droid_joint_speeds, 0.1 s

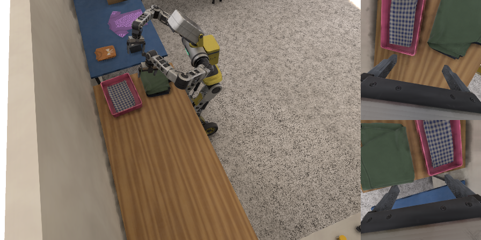R joints 116 47 -93 99 -76 85 -43, 481 -177 1073, 27 18 -95, 95 9 29, 110. L joints 122 36 -98 104 -76 80 -18, 456 95 1073, 30 -13 -94, -95 -9 -29, 110. Torso joints 352. Base. Camera 513 1343 2393, -11 -51 -85, -95 30 -5

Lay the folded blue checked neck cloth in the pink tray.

[0.20, 0.28, 0.16, 0.51, 0.22, 0.23, 0.34, 0.00, 0.20, 0.17, 0.18, 0.40, 0.25, 0.18, 0.24, 0.00, 0.000, 0.000, 0.000, 0.00]
